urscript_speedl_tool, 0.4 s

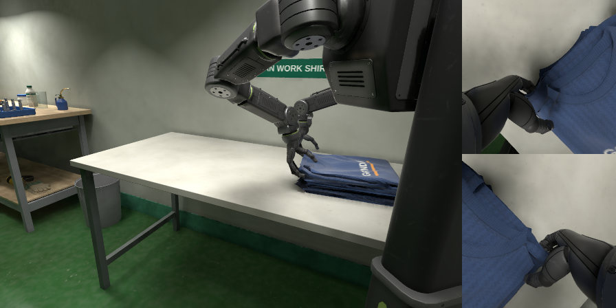R 361 319 1084, 67 73 -13, -69 68 24, 49, tips 13 8 104, 18 70 105, 3 70 105, -11 71 102, -24 72 92. L 289 314 872, 80 53 -28, 50 -85 -18, 53, tips 12 -8 104, 18 -70 105, 4 -77 105, -11 -71 102, -23 -73 92. Base. Camera 408, 0 30 96, 100 -1 0

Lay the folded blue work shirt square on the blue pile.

speedl(in_tool([-0.004, 0.045, -0.040, -0.18, -0.01, 0.03]), a=5) # right
rq_move(99) # right
set_thumb([0.000, 0.000, 0.000]) # right
set_index([0.000, 0.000, 0.000]) # right
set_middle([0.000, 0.000, 0.000]) # right
set_ring([0.000, 0.000, 0.000]) # right
set_little([0.000, 0.000, 0.000]) # right
speedl(in_tool([-0.002, -0.031, -0.053, 0.00, 0.00, 0.00]), a=5) # left
rq_move(88) # left
set_thumb([0.000, 0.000, 0.000]) # left
set_index([0.000, 0.000, 0.000]) # left
set_middle([-0.001, 0.019, 0.000]) # left
set_ring([0.000, 0.000, 0.000]) # left
set_little([0.000, 0.000, 0.000]) # left
set_base([0.000, 0.000, 0.000])
